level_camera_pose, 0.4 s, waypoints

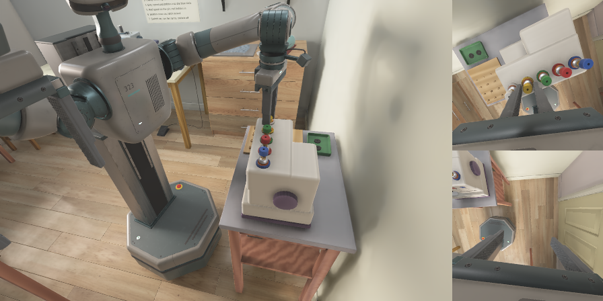R -249 222 186, 0 100 0, -44 0 -90, 128. L 108 395 596, 0 100 0, -47 0 -88, 32. Base. Camera 693, -5 66 75, 100 7 0
R438555297500600500456500410128 L527599399500600500453500412032 B500500500

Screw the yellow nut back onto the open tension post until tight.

L527599399500600500545501411032 B500501500
